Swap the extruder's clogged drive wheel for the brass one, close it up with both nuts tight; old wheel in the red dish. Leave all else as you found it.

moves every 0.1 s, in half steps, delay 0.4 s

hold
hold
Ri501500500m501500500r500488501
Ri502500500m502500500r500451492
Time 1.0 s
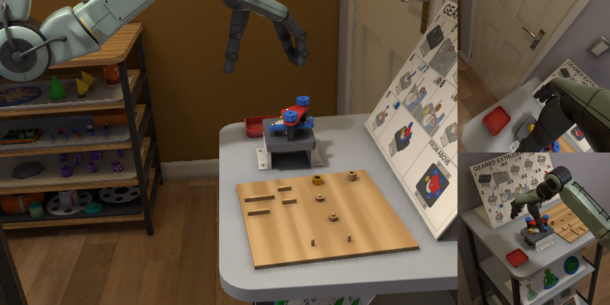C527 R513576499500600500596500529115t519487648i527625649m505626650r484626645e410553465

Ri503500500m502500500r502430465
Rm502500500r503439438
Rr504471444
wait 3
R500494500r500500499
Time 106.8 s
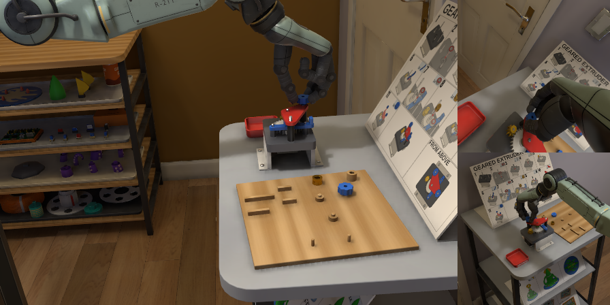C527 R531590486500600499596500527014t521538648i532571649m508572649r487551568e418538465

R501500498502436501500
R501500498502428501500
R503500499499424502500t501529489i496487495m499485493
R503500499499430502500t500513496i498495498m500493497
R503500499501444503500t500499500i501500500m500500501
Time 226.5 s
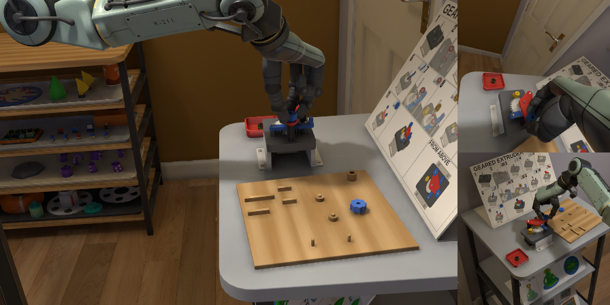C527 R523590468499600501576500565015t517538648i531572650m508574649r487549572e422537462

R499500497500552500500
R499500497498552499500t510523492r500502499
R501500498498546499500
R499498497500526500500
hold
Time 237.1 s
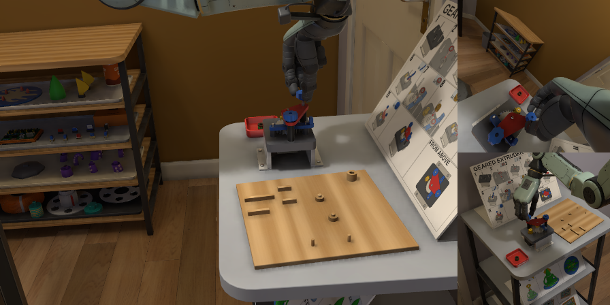C527 R532587485500600500473500596017t519537649i530574649m508573650r487551567e459525462

hold
hold
R500502500500538500500t501523492i499490497m500488495r500500501
R500502500499576502500t503535485i498484494m499483491
R498502499500588500500
R498502499501586498500t504535485i497484494m499482491
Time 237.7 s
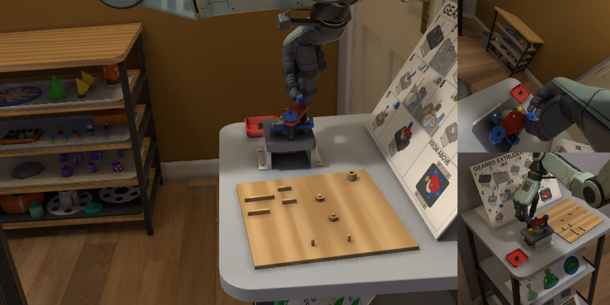C527 R532590485500600500473500596017t519537649i530573649m508573650r487551567e459525462

R499502502501582498500m500482492r500500499
R499502502498576499500i496483494
R499500502498570499500
R499502502501566498500
R500502500501562498500
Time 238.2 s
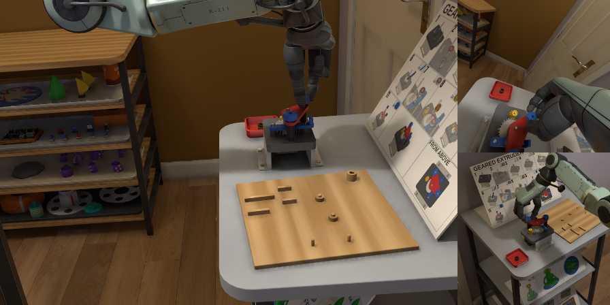C527 R531590485500600500540500592014t518540648i532573649m506572649r487551568e441533462

R500500500498558499500
R500502500498556499500
R502502501501554498500
R500502500500554500500
R500500500498554499500
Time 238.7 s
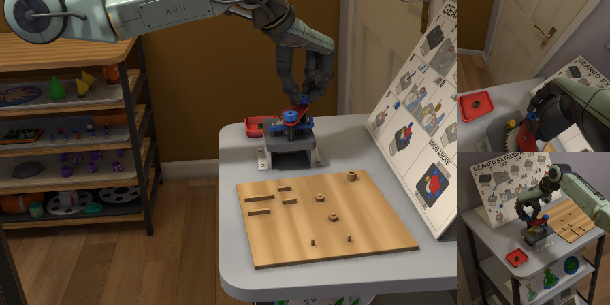C527 R531590485499600500587500549014t518539648i531573649m506572649r487551567e423537464

R502502501498552499500
R500502500500554500500
R500500500500554500500
R503502499499556502500
R501502498499556502500
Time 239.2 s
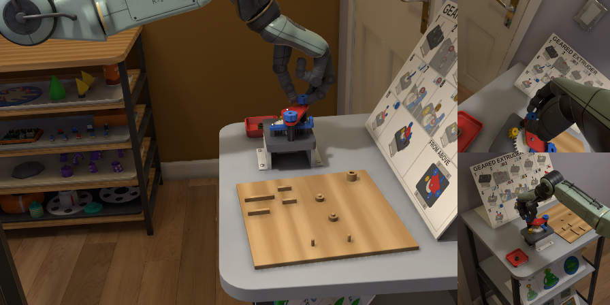C527 R531590486500600500600500499014t518539648i531573649m506572649r487551567e416538466

R500502500500560500500
R500502500499566502500
R501502498499570502500
R501502498499576502500
R501502498501580503500
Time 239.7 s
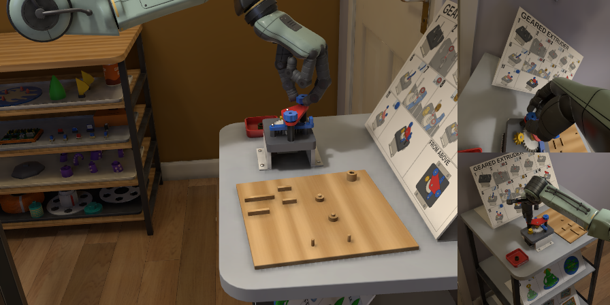C527 R531590486501600500585500448014t519539648i531573649m506572649r487551567e421537468

R501502498501576503500t502522493i498489497m500490496
R501500498501564503500t500504499i500498499m500498499
R501500498501546503500t500499500i500501500m500501500
R498500499501522503500
R498500499499492502500t501500500i500502500m500501500
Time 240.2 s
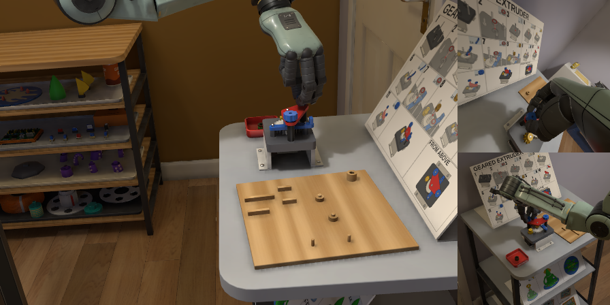C527 R531590486501600500537500407014t519539648i531573649m506571649r487551567e437534477

R500500500500452500500
R499500502500424500500t500498499i500504500m500504500
R498498499500418500500t500493499i500508500m501509500r500498505
R498498499501420498500m501510500r500497507
R500500500501422498500t501495500m501506500r500497508
